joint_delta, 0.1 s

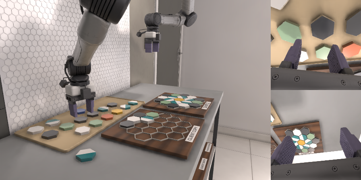R joints 14 57 -64 137 35 -88 71, 230 -230 266, 0 0 -100, 0 -100 0, 94. L joints -6 44 -39 93 33 -60 16, 268 344 58, 0 -1 -100, -31 -95 1, 57. Torso joints 679. Base. Camera -243 872 309, 46 -86 -23, -88 -47 0

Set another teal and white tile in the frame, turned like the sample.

R500500500500501500500500 L555474531414545489510500 B500500500
